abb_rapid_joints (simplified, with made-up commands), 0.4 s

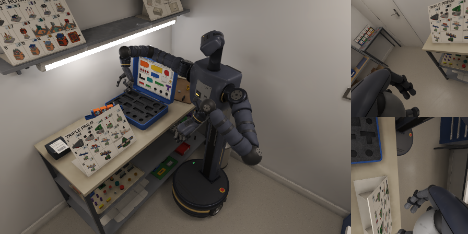R joints 107 79 -85 108 -70 88 64, 482 -371 421, 70 -6 -72, -54 62 -57, 39, tips 15 20 125, 24 74 125, 6 74 125, -10 40 66, -21 39 59. L joints 58 53 -31 133 70 -101 41, 438 202 388, -1 0 -100, -94 34 1, 21, tips 15 -29 125, 24 -65 125, 7 -65 125, -10 -41 66, -21 -39 60. Torso joints 840. Base. Camera 974 792 1192, -49 -60 -64, -79 62 2
T_ROB_R: MoveAbsJ [107.3,78.6,-84.9,107.6,-70.4,88.1,64.3], v10, fine, tool0;
T_ROB_R: g_MoveTo 39.1;
T_ROB_R: Set_thumb [15.1,19.6,124.8];
T_ROB_R: Set_index [23.8,73.8,125.5];
T_ROB_R: Set_middle [6.0,73.8,124.8];
T_ROB_R: Set_ring [-9.7,40.1,66.2];
T_ROB_R: Set_little [-21.1,39.1,59.2];
T_ROB_L: MoveAbsJ [58.4,53.0,-30.6,133.0,69.8,-100.9,40.8], v10, fine, tool0;
T_ROB_L: g_MoveTo 21.4;
T_ROB_L: Set_thumb [14.7,-28.9,124.7];
T_ROB_L: Set_index [23.9,-65.2,125.5];
T_ROB_L: Set_middle [6.8,-65.5,125.0];
T_ROB_L: Set_ring [-9.8,-40.7,65.7];
T_ROB_L: Set_little [-21.1,-39.3,59.5];
Set_torso [840.2];
Set_base [0.0,0.0,0.0];

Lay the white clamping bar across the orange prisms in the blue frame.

T_ROB_R: MoveAbsJ [107.3,78.9,-84.9,107.5,-70.3,88.1,63.9], v100, fine, tool0;
T_ROB_R: Set_index [23.8,74.6,125.5];
T_ROB_R: Set_middle [5.9,74.6,124.8];
T_ROB_R: Set_ring [-9.8,40.0,66.0];
T_ROB_R: Set_little [-20.8,39.2,59.3];
T_ROB_L: MoveAbsJ [58.7,52.7,-30.7,133.1,69.7,-101.2,41.1], v80, fine, tool0;
T_ROB_L: g_MoveTo 21.5;
T_ROB_L: Set_thumb [14.6,-28.4,124.9];
T_ROB_L: Set_index [24.1,-65.6,125.8];
T_ROB_L: Set_middle [6.8,-65.3,124.9];
T_ROB_L: Set_little [-21.7,-39.4,59.0];
Set_base [0.0,0.0,-3.3];
